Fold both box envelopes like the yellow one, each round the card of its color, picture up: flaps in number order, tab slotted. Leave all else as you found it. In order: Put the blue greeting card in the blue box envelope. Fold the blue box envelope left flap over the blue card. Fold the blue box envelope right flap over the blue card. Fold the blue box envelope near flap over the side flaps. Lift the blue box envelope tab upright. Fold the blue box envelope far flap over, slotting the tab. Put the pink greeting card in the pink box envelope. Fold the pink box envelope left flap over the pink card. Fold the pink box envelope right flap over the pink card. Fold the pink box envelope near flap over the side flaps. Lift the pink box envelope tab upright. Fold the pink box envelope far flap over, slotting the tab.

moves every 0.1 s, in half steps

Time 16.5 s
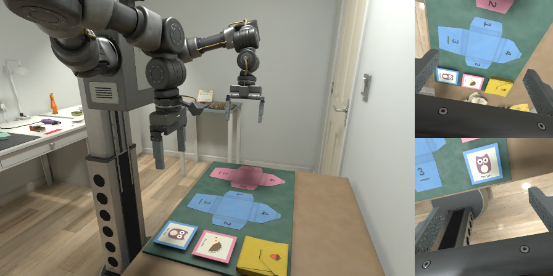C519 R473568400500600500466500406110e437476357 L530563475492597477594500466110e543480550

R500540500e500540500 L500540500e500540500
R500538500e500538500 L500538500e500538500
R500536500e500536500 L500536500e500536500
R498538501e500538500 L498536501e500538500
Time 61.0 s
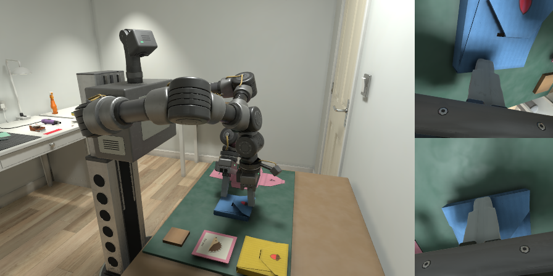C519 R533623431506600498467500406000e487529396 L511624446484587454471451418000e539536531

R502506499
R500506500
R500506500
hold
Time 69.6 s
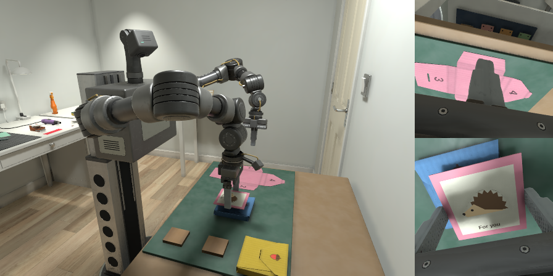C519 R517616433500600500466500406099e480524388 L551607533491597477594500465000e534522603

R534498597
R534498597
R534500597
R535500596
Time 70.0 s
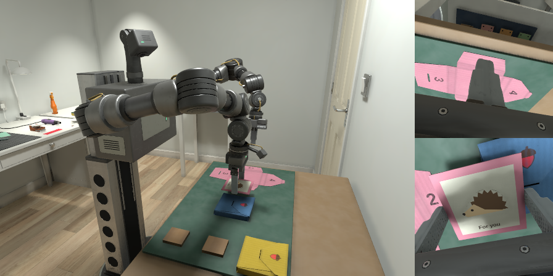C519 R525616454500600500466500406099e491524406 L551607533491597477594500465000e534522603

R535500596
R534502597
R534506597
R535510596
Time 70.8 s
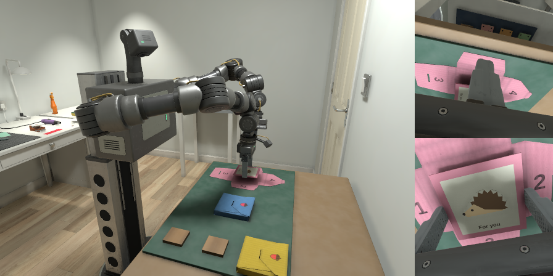C519 R539622493500600500466500406099e500532448 L551607533491597477594500465000e534522603

R507510520
hold
R502500499
hold
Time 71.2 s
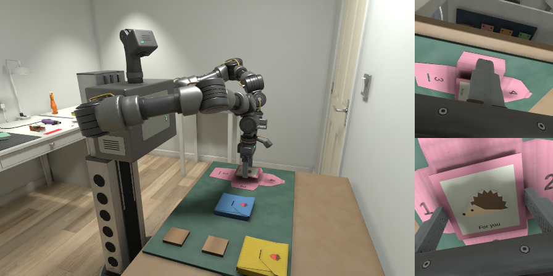C519 R539623495500600500466500406099e500534451 L551607533491597477594500465000e534522603

hold
R499510498
R500518497
R500520497
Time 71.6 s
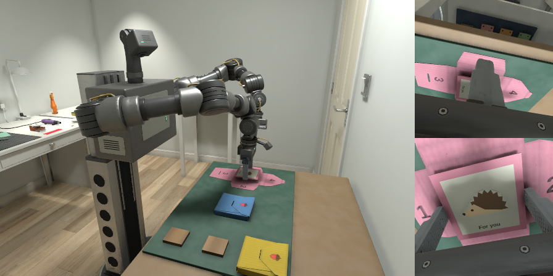C519 R540626494500600500466500406099e501535451 L551607533491597477594500465000e534522604

R500518500
R498514501
R500510500500500500511
R500506500
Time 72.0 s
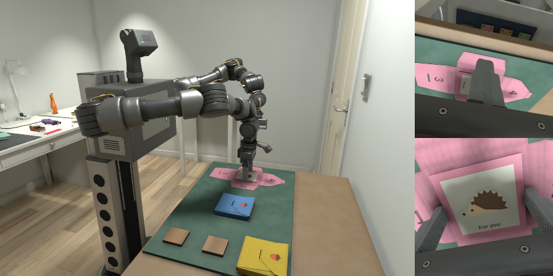C519 R539629494500600500466500406106e501538451 L551607533491597477594500465000e534522604

hold
hold
R499498498
R499488498
R499478498500504500460e497480497
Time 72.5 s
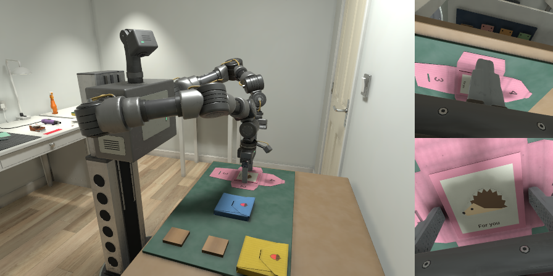C519 R539628494500600500466500406110e501537451 L551607533491597477594500465000e534522603

R496478498507528502460e500490482
R493486495512554505460e503504456
R491492492515566508460e504518442
R489492491518572509460e503524438 L500502497502498499500
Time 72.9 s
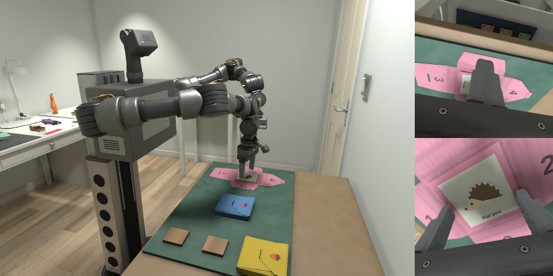C519 R538624494498600508437505423075e501537443 L551607533491597477594500465000e534522604

R489494491518572509460 L496514493507498496500
R489496491516572507460 L490528485516500494500
R491502489516572507460e493520433 L488542479522500492500
R493504488518572509461e490518435 L488550473526498491500
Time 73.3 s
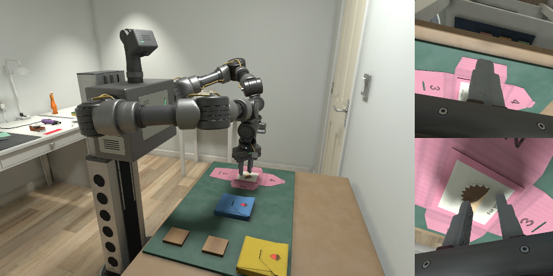C519 R536624492501598521406508468025e501543429 L550613530495599487594500466000e538522594

R492506491518574509500 L487558475524498491500
R494508492516572510500 L486562477516500494500
R496508493515562508500 L491550486509500498500e516522453
R496508495512552505500 L498538494e509514474
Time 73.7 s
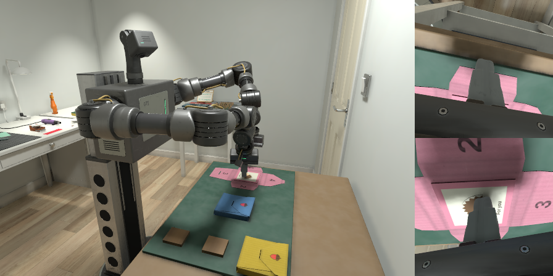C519 R535625490508595531402502520000e498550417 L547625525500600500594500467000e542526579

R497506500507530502500 L499518498e505510493
R498508501501510502500
R500508500 L500500500
R500508500
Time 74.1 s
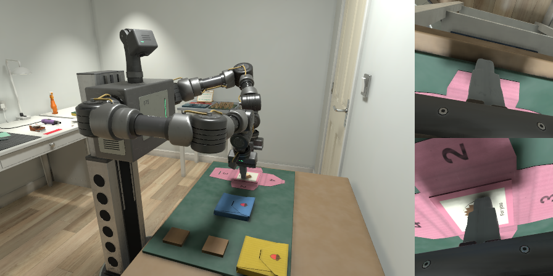C519 R535627489511594532406500533000e497553415 L547628525500600500594500467000e543528578

R500508500
R500508500
R500512500
R500516500
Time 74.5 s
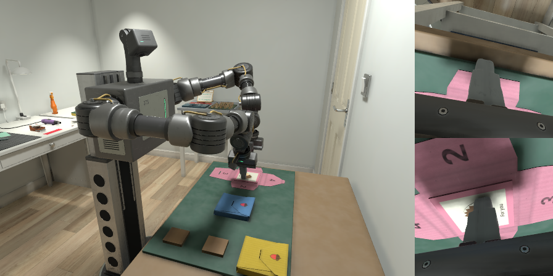C519 R535627489512594532406500533000e497554415 L547628525500600500594500467000e543528577

hold
hold
L502508496
L502514493
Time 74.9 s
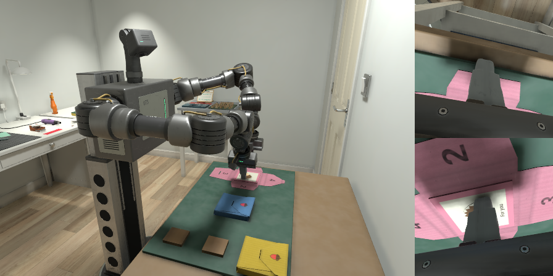C519 R535627490512594532406500533000e497554415 L547629524500600500594500467000e543528577

L499510490
L497502487
L497498490
L499492493
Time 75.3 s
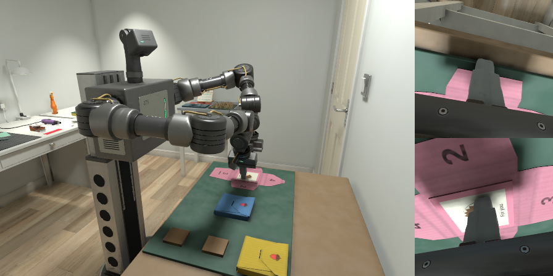C519 R535627490512594532406500533000e497554415 L547629523500600501594500467000e544529575

R500516500 L502494499
L504498505
L504504505
L503510500
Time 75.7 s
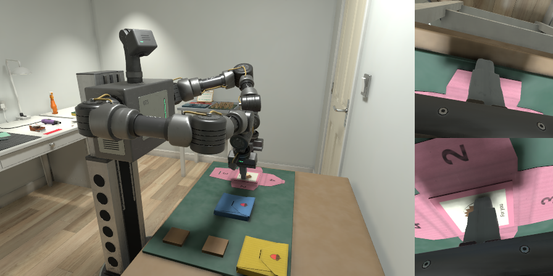C519 R535627490512594532406500533000e497554415 L547629524500600500594500467000e543529576

L501508494
L498502491
L499500493
hold
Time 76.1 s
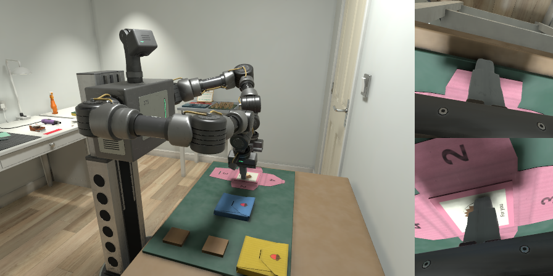C519 R535627490512594532406500533000e497554415 L547629523500600501594500467000e544529575

L499496493
L499494493
L498492491
L498490491
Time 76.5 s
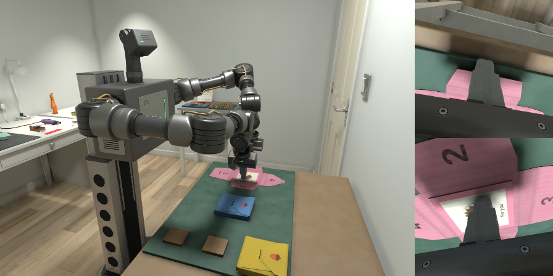C519 R535627489512594532406500533000e497554415 L547628523500600501594500467000e543528575

L499490493502500499500
L499490493506500498500
L497488490513502497500
L496488485515502496500
